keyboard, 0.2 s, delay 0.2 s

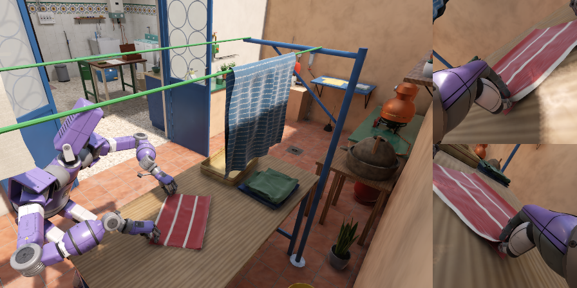R -263 973 797, 28 96 7, 93 -29 24, 6, tips 15 38 124, 21 58 125, 4 59 125, -12 59 122. L -233 974 1104, 26 96 -13, -86 29 41, 6, tips 15 -37 124, 21 -59 125, 4 -58 125, -13 -59 121. Base. Camera 995, 2 50 87, 100 -4 0

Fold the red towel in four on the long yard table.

R> a1 w1 z16 thumb 0 -1 0 index 1 2 0 middle 0 2 0 ring 0 3 0 L> a1 z16 thumb 1 1 0 index 1 -3 -1 middle 0 -1 0 ring 0 -2 0
